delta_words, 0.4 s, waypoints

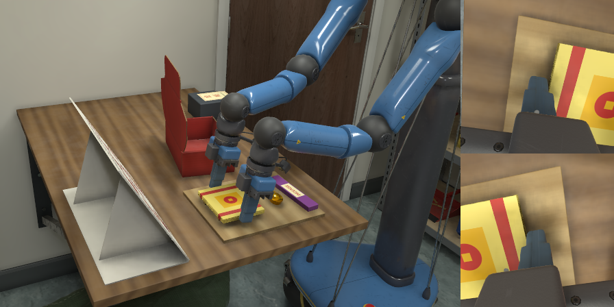R -5 701 1222, -18 98 -9, -46 0 89, 0. L 75 702 1067, -18 98 -10, -47 1 89, 0. Base. Camera 738, 2 44 90, 100 -5 0

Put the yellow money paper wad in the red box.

R right 2 up 7 near 6 L left 3 up 7 away 6 tipaway 0 B500500500
